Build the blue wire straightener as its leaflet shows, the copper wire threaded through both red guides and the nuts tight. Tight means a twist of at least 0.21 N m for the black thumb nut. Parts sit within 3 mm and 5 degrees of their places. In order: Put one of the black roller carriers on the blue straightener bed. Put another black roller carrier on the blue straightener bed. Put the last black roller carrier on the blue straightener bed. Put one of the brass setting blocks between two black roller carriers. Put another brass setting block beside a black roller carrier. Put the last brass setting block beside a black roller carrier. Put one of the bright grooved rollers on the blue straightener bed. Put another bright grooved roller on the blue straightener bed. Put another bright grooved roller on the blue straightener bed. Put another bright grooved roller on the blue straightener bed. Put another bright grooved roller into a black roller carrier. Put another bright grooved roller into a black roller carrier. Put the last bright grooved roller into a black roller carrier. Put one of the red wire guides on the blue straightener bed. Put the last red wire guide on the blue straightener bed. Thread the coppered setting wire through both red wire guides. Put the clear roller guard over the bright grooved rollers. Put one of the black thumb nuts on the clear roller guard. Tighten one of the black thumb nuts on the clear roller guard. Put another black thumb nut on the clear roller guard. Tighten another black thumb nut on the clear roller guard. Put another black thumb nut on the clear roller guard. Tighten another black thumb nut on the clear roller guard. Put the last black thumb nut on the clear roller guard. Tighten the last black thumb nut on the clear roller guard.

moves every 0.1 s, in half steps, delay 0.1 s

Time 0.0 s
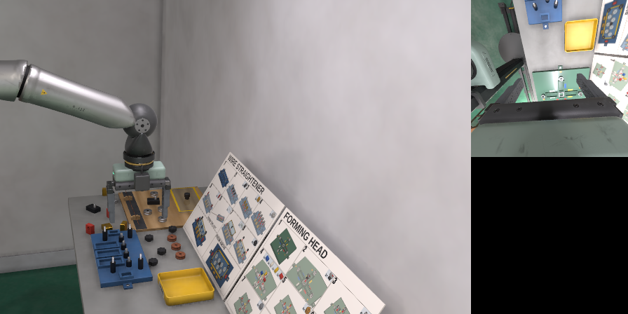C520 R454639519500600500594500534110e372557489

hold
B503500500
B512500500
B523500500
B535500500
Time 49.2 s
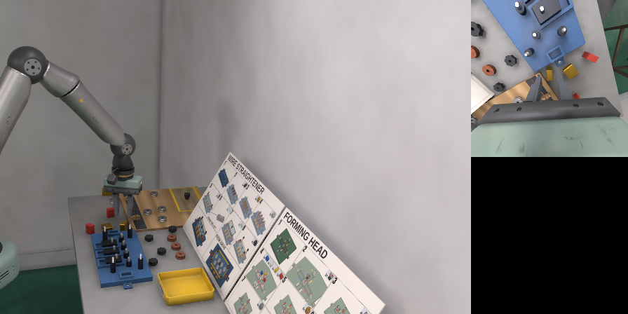C520 R423691624500600499401500510030e368569590

hold
hold
R498512499
R498524499
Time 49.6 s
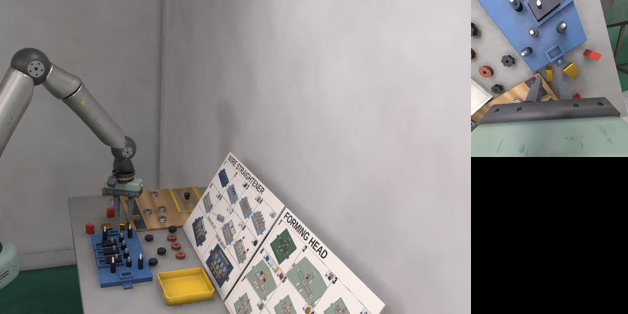C520 R423693624500600500401500512030e369569591

R500530500
R502530501
R500524500
R500514500
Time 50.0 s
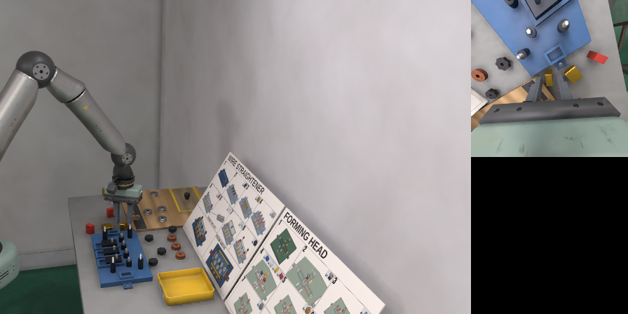C520 R423699624500600500401500511030e372572594

R500506500
hold
hold
R500500500500500500470
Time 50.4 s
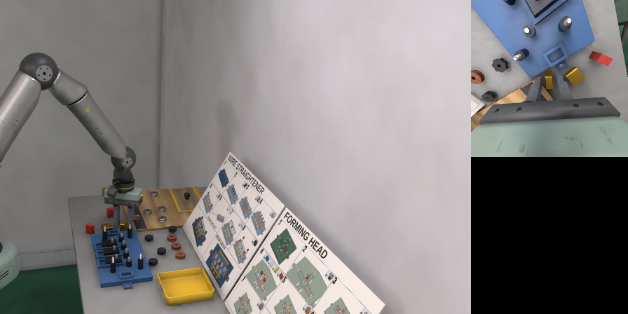C520 R423701624500600500401500511030e373573594

hold
hold
hold
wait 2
R500480500500498500500
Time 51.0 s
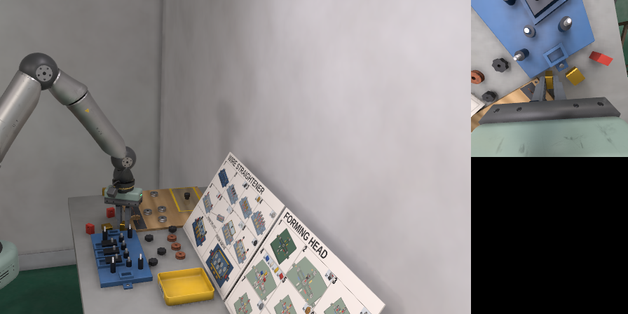C520 R423701624500600500401500511014e373573594

R500456496500494500500
R494434482501486498500
R488424467500476500500
R480436440500472500500
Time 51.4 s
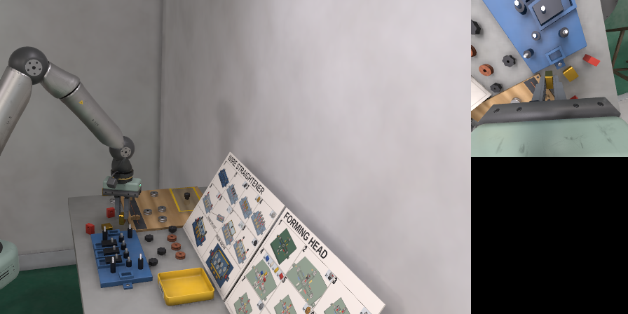C520 R423690622500600501400500503014e368568590

R473460415500472500500
R466482399499474502500
R466498395497474501500
R472518412498476499500
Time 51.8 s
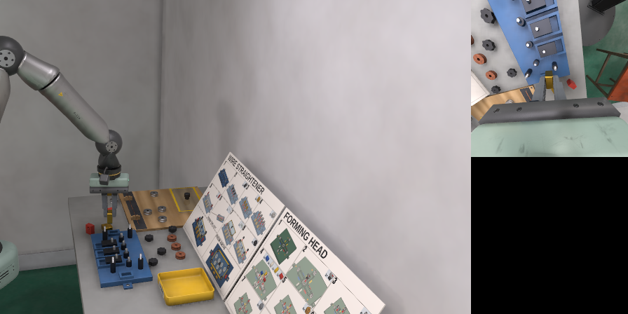C520 R417682605500600501401500484014e359561575

R477532436500478500500
R487540464499484502500
R495538485499488502500
R500524496
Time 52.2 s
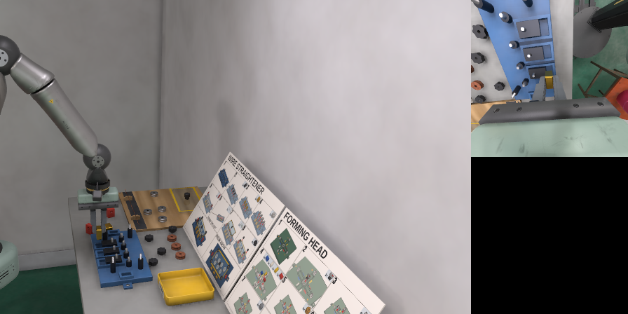C520 R412689590500600500405500468014e358560571

hold
hold
hold
R499500502
R499504502
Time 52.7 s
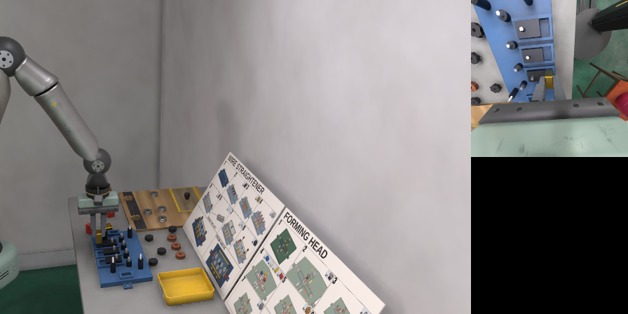C520 R412691590500600500406500466014e360561572

R500508500499500497500
R500510500
R500508500
R502508501
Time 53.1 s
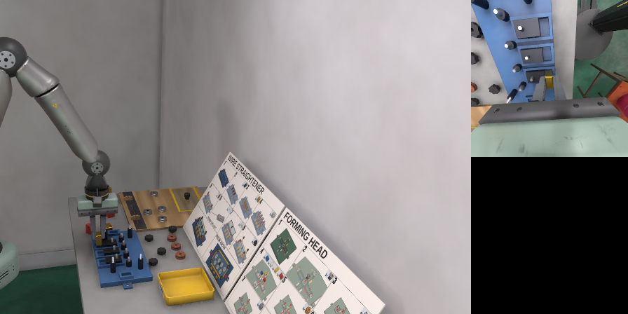C520 R412693590501600500406501466014e361561573

R500510500
R500510500
R500510500
R500508500
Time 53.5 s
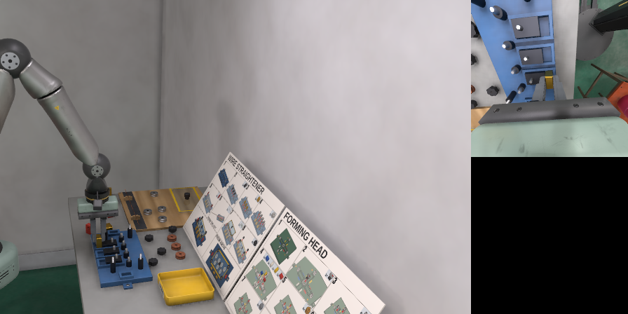C520 R412696590501600500406501466014e363562574

R500508500
hold
R500500500
hold
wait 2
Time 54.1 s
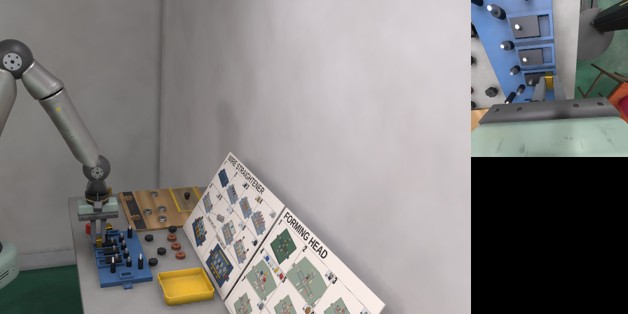C520 R412697590501600500406501466014e364562575

hold
hold
R500500500500500500514
R500500500500500500509
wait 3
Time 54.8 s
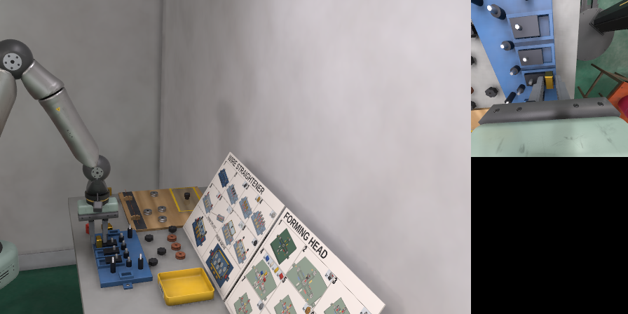C520 R412697590501600500406501466023e364562575

R500484500496498498500
R501464503491496496505
R499456519484494491500
R498460540478492486504
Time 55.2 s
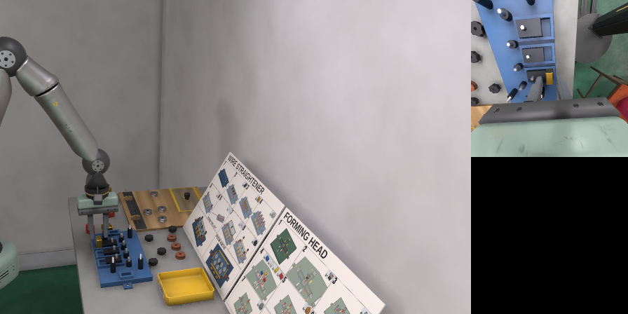C520 R412691591503600495407501464028e360561574

R495474569472490484500
R492490596468490484504
R491498611466490484500
R488498612466488484504
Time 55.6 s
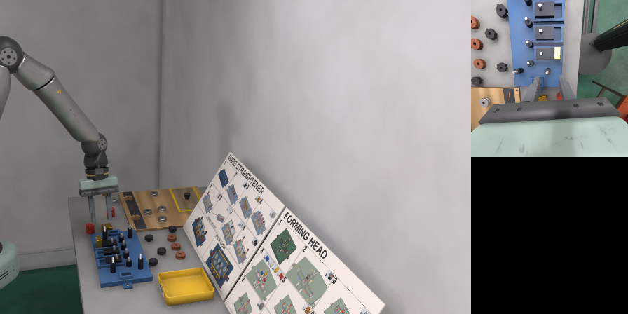C520 R411687608516595474410503456036e354562584

R490510591468490484500
R494528567469492485500
R499538539476492490500
R500538515482494492500
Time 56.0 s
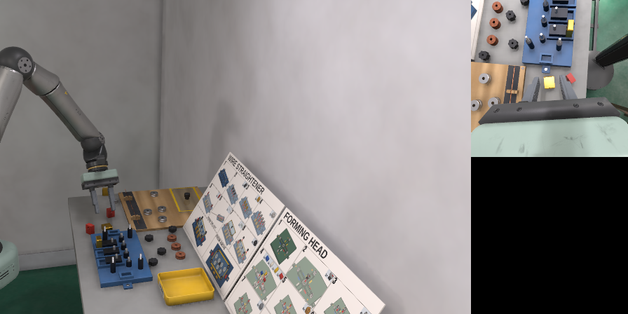C520 R409690626529584453414501449040e352572607

R501526503e505524530
R500510500498498499500e506506507
Re503500499
R500500500500500500500
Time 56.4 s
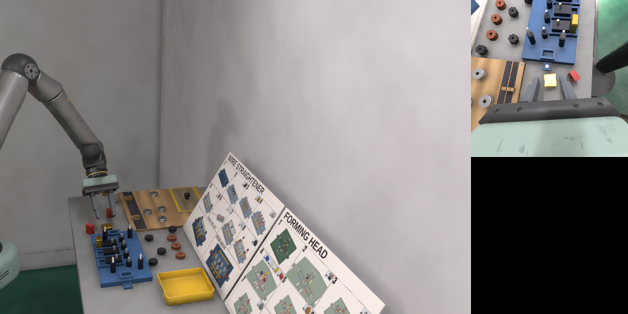C520 R409695627532580449415500447040e353578615

hold
R500510500
R498522499500498500500
R498532499
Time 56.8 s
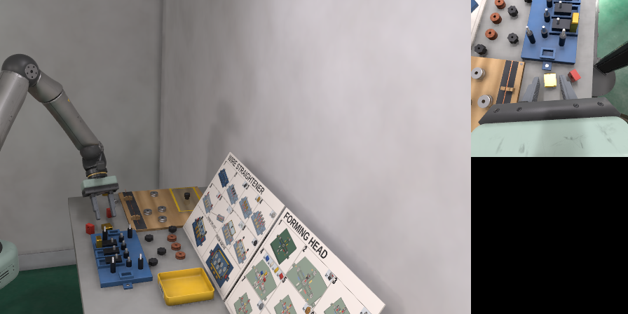C520 R409696627532580449415500447040e353578615

R500534500
R500528500
R500518500
R500510500
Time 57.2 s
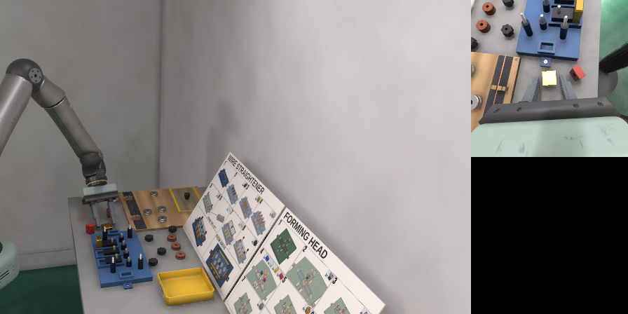C520 R409703627532580449415500447040e354582619

hold
hold
R500500500500500500473
R500500500
